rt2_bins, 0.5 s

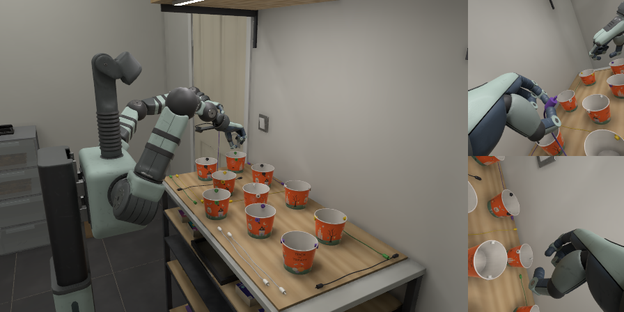R 528 36 289, 31 -25 -92, 89 40 19, 13, tips 14 21 90, 14 58 91, 5 36 63, -8 34 56. L 567 307 331, -5 -59 -81, -69 61 -40, 1, tips 15 -28 90, 16 -47 92, 5 -38 53, -9 -36 47. Base. Camera -99 -1065 677, 46 83 -32, 88 -47 2

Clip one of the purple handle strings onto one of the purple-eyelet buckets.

0 135 147 105 80 98 183 213 128 128 128 128 128 128 128 128 128 128 128 128 171 111 180 85 164 170 255 128 128 128 128 128 128 128 128 128 128 128 128 128 128 128
